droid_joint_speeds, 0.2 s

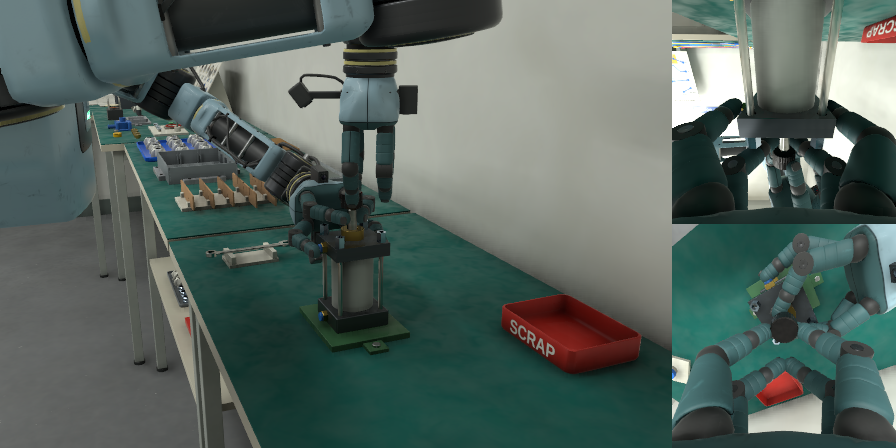R joints 100 25 -93 103 99 -89 15, 425 -38 171, 0 0 -100, 47 88 0, 19, tips 19 -17 130, 19 18 131, -19 7 127, -19 -5 126. L joints 65 50 -99 105 5 33 -36, 407 -22 122, 0 -100 -7, 100 0 0, 70, tips 19 40 131, 19 -46 131, -19 -10 131, -19 11 131. Torso joints 663. Base. Camera 120 -714 359, 35 89 -29, 93 -36 -1

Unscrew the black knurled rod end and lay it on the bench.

[-0.03, -0.13, 0.08, -0.10, -0.02, -0.05, -2.16, 0.96, 0.000, -0.007, 0.003, 0.000, 0.011, 0.005, 0.000, 0.011, 0.006, 0.000, -0.008, 0.005, 0.03, 0.02, 0.00, 0.03, 0.00, -0.02, 0.02, 0.51, 0.000, 0.000, 0.000, 0.000, 0.000, 0.000, 0.000, 0.000, 0.000, 0.000, 0.000, 0.000, -0.011, 0.000, 0.000, 0.00]
